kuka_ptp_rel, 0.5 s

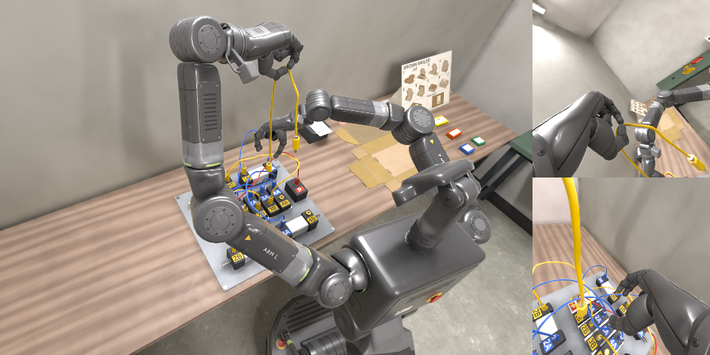R joints 115 2 -90 72 104 -57 39, 478 192 1138, -19 24 -95, 77 64 0, 45, tips 15 17 124, 24 76 125, 6 77 125, -10 40 66, -21 39 59. L joints -33 134 97 54 154 -91 -27, 358 235 1508, 15 -56 -82, -21 79 -58, 0, tips 18 -38 107, 19 -52 108, 6 -45 63, -10 -43 56, -22 -42 51. Torso joints 273. Base. Camera -169 534 1863, 57 -31 -76, -37 -92 10

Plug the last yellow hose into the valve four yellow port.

R: PTP_REL {A1 0.03, A2 0.01, A3 -0.01, A4 0.12, A5 -0.04, A6 0.02, A7 0.12}
R: GRIP(45.1)
L: PTP_REL {A1 0.02, A2 -0.16, A3 0.00, A4 0.34, A5 0.02, A6 0.15, A7 0.11}
L: GRIP(0.1)
